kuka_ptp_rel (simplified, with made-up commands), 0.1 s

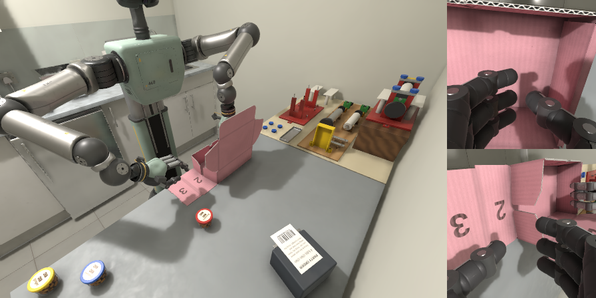R joints 84 69 -98 99 -45 41 40, 507 -229 111, -1 81 -59, 0 59 81, 30, tips 0 -25 145, 23 23 147, 0 23 147, -23 23 147. L joints 106 18 -113 104 -70 7 84, 506 66 86, 6 3 -100, 1 100 3, 8, tips 0 13 145, 23 -13 147, 0 -12 146, -23 -11 147. Torso joints 740. Base. Camera 1010 -502 613, -56 58 -59, 74 68 -4

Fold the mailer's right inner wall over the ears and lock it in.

R: PTP_REL {A1 -1.48, A2 -0.61, A3 -1.00, A4 -2.87, A5 0.26, A6 1.13, A7 -2.77}
R: GRIP(30.3)
L: PTP_REL {A1 -1.32, A2 -1.29, A3 -0.58, A4 -1.92, A5 0.08, A6 0.13, A7 -0.71}
L: GRIP(5.3)
L: SET_thumb({thumb_x 0.0, thumb_y -4.2, thumb_z -2.0})
L: SET_index({index_x 0.0, index_y 2.4, index_z -1.0})
L: SET_middle({middle_x 0.0, middle_y 3.3, middle_z -0.9})
L: SET_ring({ring_x 0.0, ring_y 4.5, ring_z -0.9})
